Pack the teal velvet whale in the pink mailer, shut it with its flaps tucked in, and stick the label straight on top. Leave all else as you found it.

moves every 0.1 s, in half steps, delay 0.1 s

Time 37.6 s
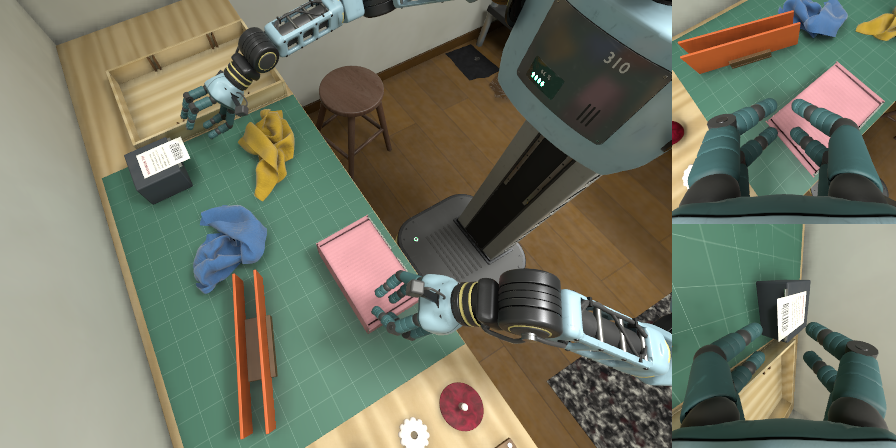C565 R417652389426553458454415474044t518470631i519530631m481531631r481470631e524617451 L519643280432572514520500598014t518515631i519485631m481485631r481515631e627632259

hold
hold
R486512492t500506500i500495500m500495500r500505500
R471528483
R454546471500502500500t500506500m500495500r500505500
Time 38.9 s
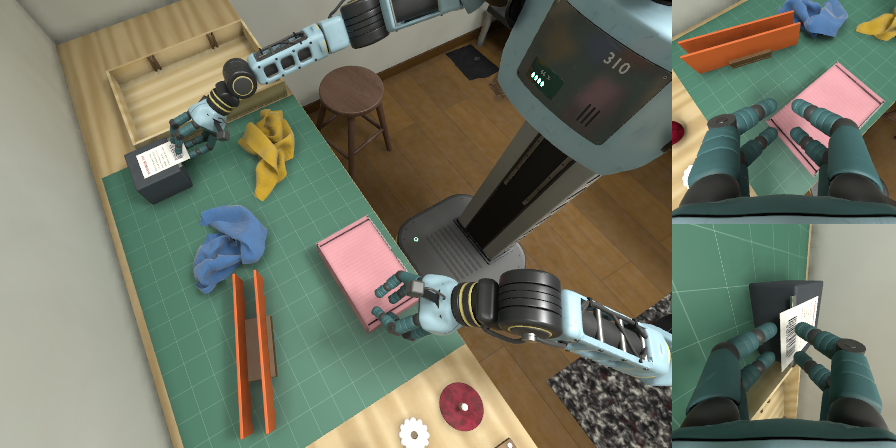C565 R404663381426553458454415474016t518486631i519519631m481518631r481482631e516620430 L519643280432572514520500598014t518515631i519485631m481485631r481515631e627632259

Rt500506500i500496500m500495500r500505500
Rt500506500i500496500m500495500r500505500
Ri500496500m500495500r500505500
Ri500496500m500495500r500505500
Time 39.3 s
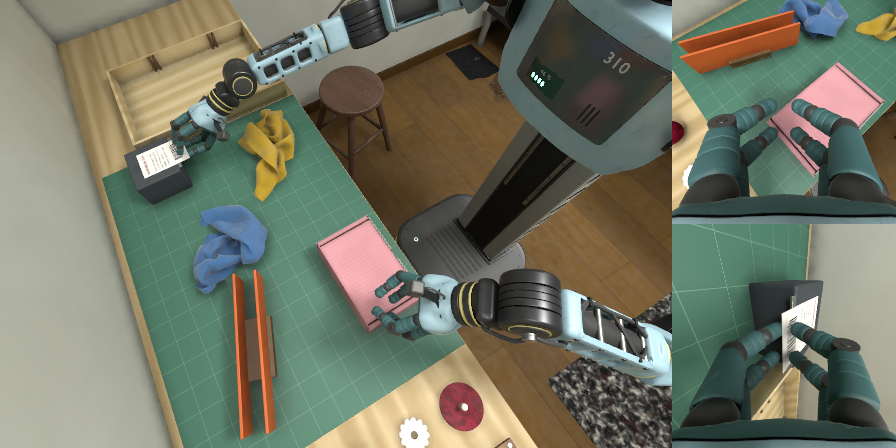C565 R404663381426553459454415474004t518493632i519514631m481513631r481488631e516620429 L519643280432572514520500598014t518515631i519485631m481485631r481515631e627632259

R504496500i500496500m500495500r500505500
R510480503i500501500m500500499r500505500
R515456506t500506497i500494497m500494497r500505497
R522424510t500510495i500488495m500488494r500510494
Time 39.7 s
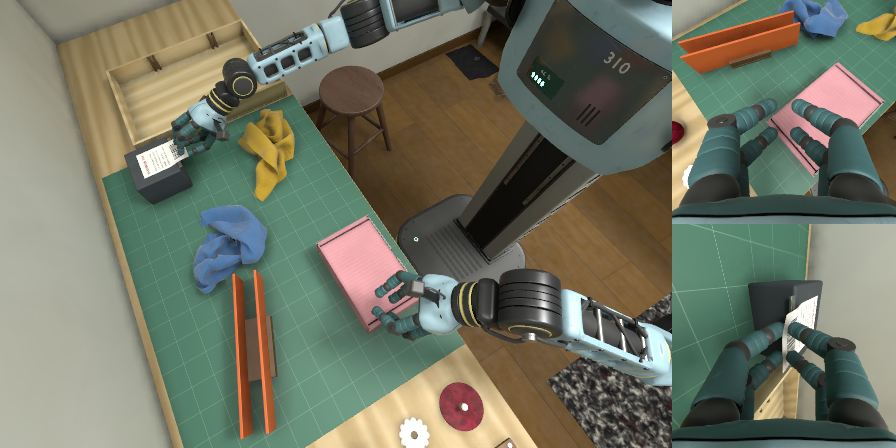C565 R404663381426553459454415474001t518495632i519512631m481510632r481493631e516620430 L519643280432572514520500598014t518515631i519485631m481485631r481515631e627632259

R530394515t500511494i500484493m500483492r500514492
R537378512500496500500m500485493
R546376504500492500500
R570402476502478501500m500487494e515464562
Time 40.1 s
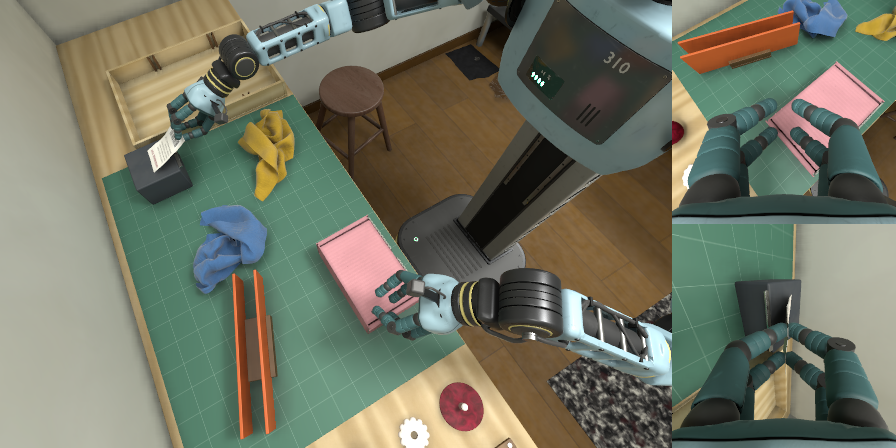C565 R408649383426553459454415474000t518498630i519510630m481507630r481495630e518617440 L520643280432572514520500598014t518515631i519485631m481485631r481515631e627632259

R597432445502462501500
R619464419503450499500
R630482404501442498500
R634492397501438498500
